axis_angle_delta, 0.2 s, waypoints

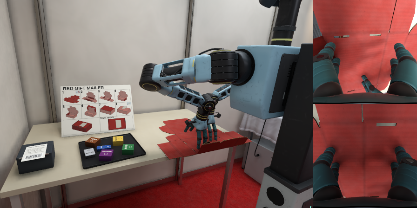R 411 -45 794, 0 0 -100, -100 2 0, 112, tips 19 -66 131, 19 67 131, -19 66 131, -19 -66 131. L 337 98 830, 27 0 -96, 96 -1 27, 112, tips 18 65 131, 19 -66 131, -19 -64 132, -19 66 131. Base. Camera -376 666 1273, 87 -40 -28, -41 -91 4

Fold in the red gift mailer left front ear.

right position: -0.2 -0.1 -0.9; rotation: 0.00 0.27 0.96 0.6; gripper: 10.1; thumb: 0.0 0.3 0.2; index: 0.0 -0.5 0.2; middle: 0.0 -0.3 0.1; ring: 0.0 0.5 0.2
left position: -0.1 0.0 0.0; rotation: 0.13 0.94 -0.32 0.1; thumb: 0.0 0.0 0.0; index: 0.0 0.0 0.0; middle: 0.0 -0.1 0.0; ring: 0.0 0.0 0.0
base: 0.0 0.0 0.0
